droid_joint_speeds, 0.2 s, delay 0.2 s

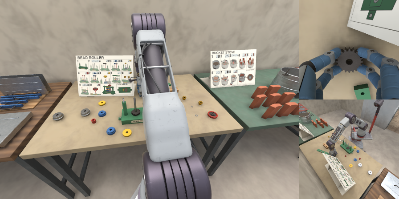R joints 46 49 79 0 51 -9, 766 -480 15, 0 0 -100, 80 -60 0, 28, tips 19 -21 146, 18 23 146, -18 23 146, -18 -22 146. Torso joints 344. Head -56 37. Camera 283 118 530, 45 -66 -60, -82 -57 0

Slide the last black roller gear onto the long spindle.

[0.01, -0.34, 0.28, 0.00, 0.07, 0.06, 0.90, 0.000, 0.000, 0.000, 0.000, 0.000, 0.000, 0.000, 0.000, 0.000, 0.000, 0.000, 0.000, 0.000, 0.00, 0.00]
